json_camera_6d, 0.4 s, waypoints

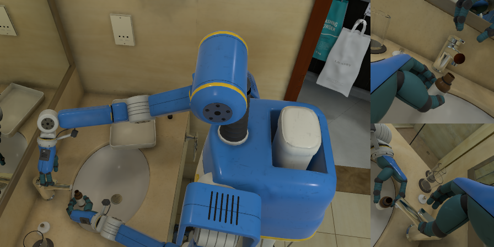R -492 194 1285, -10 62 78, -13 77 -62, 41, tips 15 19 124, 24 75 125, 7 75 125. L -419 302 1368, -31 -45 84, 94 -26 22, 24, tips 15 -26 124, 21 -65 125, 5 -65 125. Base. Camera 1274, 0 -63 -78
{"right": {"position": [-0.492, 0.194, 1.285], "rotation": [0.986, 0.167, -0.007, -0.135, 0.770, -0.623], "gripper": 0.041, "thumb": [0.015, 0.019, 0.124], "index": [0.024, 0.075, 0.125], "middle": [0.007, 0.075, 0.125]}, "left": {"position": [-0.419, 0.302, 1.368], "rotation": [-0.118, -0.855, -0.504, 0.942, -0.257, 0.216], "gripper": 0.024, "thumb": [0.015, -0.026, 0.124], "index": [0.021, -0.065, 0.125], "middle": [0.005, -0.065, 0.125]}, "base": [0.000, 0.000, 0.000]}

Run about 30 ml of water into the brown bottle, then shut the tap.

{"right": {"position": [-0.499, 0.216, 1.302], "rotation": [0.985, 0.171, -0.005, -0.136, 0.771, -0.623], "gripper": 0.041, "thumb": [0.016, 0.019, 0.124], "index": [0.024, 0.075, 0.125], "middle": [0.007, 0.075, 0.124]}, "left": {"position": [-0.440, 0.301, 1.371], "rotation": [-0.121, -0.859, -0.498, 0.941, -0.258, 0.217], "gripper": 0.009, "thumb": [0.018, -0.053, 0.115], "index": [0.021, -0.046, 0.119], "middle": [0.004, -0.055, 0.122]}, "base": [0.000, 0.000, 0.000]}
